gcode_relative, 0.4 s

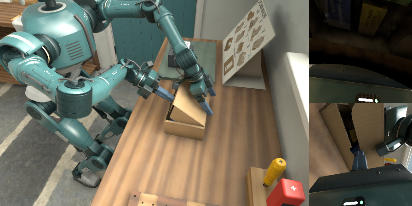R 507 -49 845, 86 5 -50, 50 2 87, 0. L 659 -8 827, 52 4 -85, -6 100 0, 100. Base. Camera 688 -669 1430, -27 67 -69, 94 34 -4

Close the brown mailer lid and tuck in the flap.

T1 G91 G1 X2.4 Y0.5 Z0.1 A0.0 B0.0 C0.0 S0.2
T2 G91 G1 X0.6 Y0.3 Z1.3 A0.2 B-8.7 C0.1 S100.0
